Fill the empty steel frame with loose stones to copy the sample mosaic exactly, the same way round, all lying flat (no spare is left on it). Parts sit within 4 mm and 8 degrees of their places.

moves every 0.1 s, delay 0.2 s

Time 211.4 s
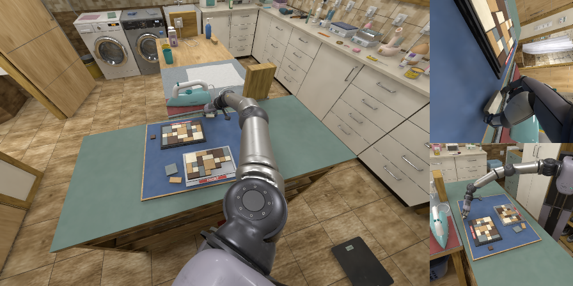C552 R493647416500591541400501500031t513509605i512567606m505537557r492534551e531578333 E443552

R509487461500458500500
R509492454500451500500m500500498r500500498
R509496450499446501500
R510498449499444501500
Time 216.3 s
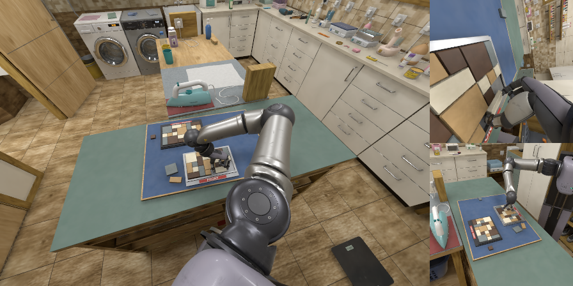C552 R506647329508591460598500521031t511509605i512567605m505538553r491536547e544574330 E443552

R499500500
hold
hold
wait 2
Rt502507500i501494500
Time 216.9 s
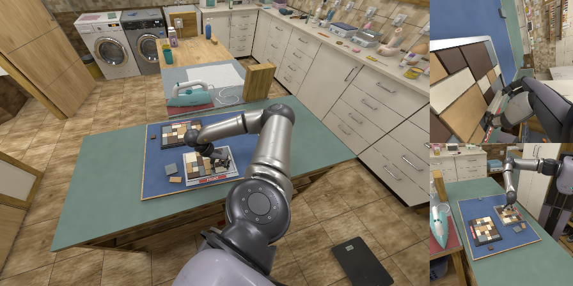C552 R506647329508591460598500521031t512508605i512568605m505538553r491537547e544574330 E443552

Rt500501500i500499500
Rt500499500i500501500
Rt500497500i500502500
Rt500496500i500503500
Rt501495500i501506500m500500502r500499502
Rt501497500m500499505r500498505
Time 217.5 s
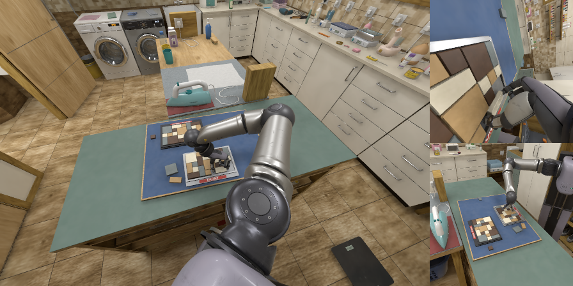C552 R506647329508591460598500521035t511506605i511570605m505538553r491537547e544574330 E443552

Rt501499500i501503500m500499506r501498505
R500498499500500501500t501501500m500499506r501498506
R500497498499500505500m500500504
R500496498498500508500m500500503r500500503
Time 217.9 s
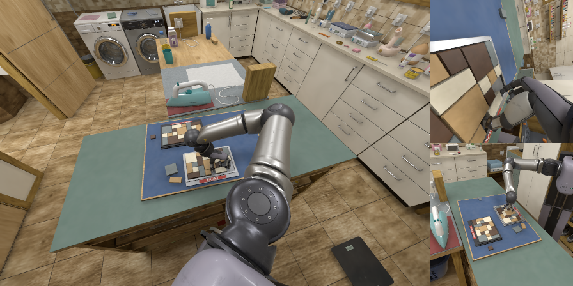C552 R506647329508591460598500521039t512503605i512575605m505536559r492534552e545574330 E443552

R499495497498500511500
R497496498498500510500
R493497498
R489498497
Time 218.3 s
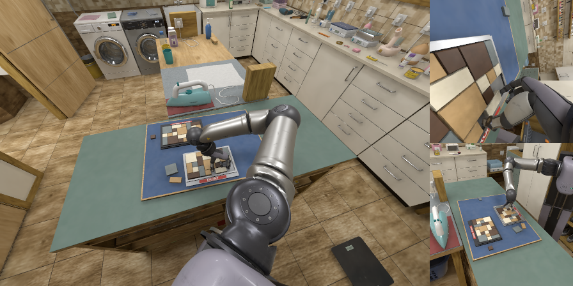C552 R505646329500591459597510521039t513504605i512575605m505536562r492534555e549574327 E443552

R486499497
R486499497
R487499497
R490499497
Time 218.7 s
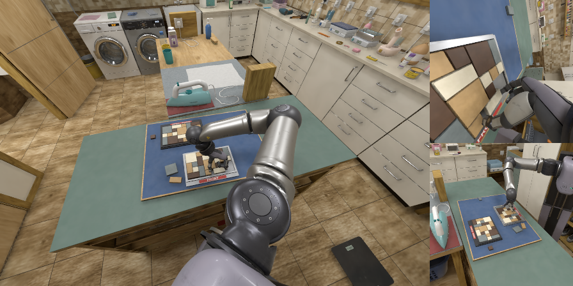C552 R501646328497591458597513521039t513504605i512575605m505536562r492534555e547573328 E443552

R493499498
R497499499
R502498500
R505493501
